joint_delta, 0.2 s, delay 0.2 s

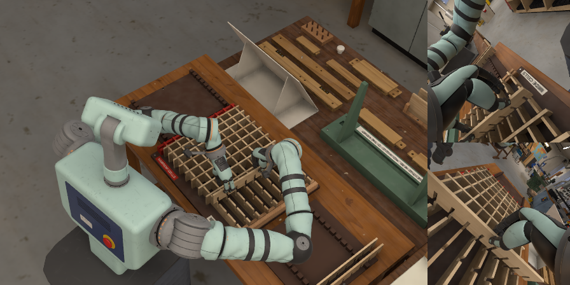R joints 54 57 -36 104 118 -85 -4, 476 -158 103, -2 1 -100, 22 98 1, 1, tips 13 31 104, 18 45 106, 4 45 105. L joints 69 13 -48 106 103 -99 22, 328 -129 132, 0 -1 -100, 20 98 -1, 19, tips 13 -23 104, 17 -55 105, 3 -55 105. Torso joints 249. Base. Camera -418 -753 1585, 46 41 -78, 66 -75 0

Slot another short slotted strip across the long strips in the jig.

R501496499492509494485499t501511496i499492497m500496498 L470495483496465514476501t500500500i500500500m500500500 B500500500
